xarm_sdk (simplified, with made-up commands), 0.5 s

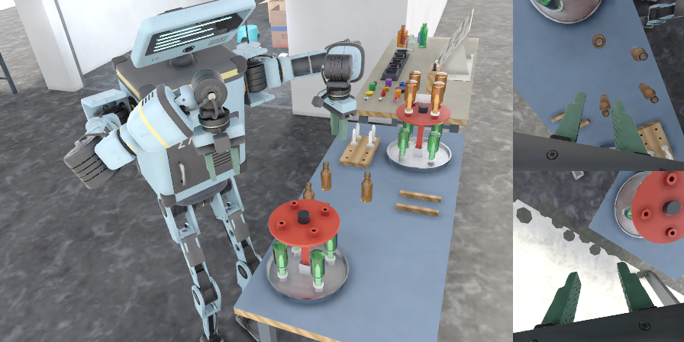R 456 -126 453, 1 0 -100, 26 97 1, 46. L 376 312 355, 0 -1 -100, -98 19 0, 32. Base. Camera 1230 -495 995, -72 43 -54, 56 82 -11
right.set_servo_cartesian([455.5, -125.9, 453.1, 179.7, 0.6, 164.9])
right.set_gripper_position(353)
left.set_servo_cartesian([375.8, 312.5, 354.6, -179.8, -0.2, -100.9])
left.set_gripper_position(251)
base.move(0.0, 0.0, 0.0)

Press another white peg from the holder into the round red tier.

right.set_servo_cartesian([455.1, -125.6, 453.6, 179.7, 0.7, 164.9])
left.set_servo_cartesian([310.0, 411.7, 304.5, -179.7, 0.2, -100.9])
base.move(0.0, -0.1, 0.0)
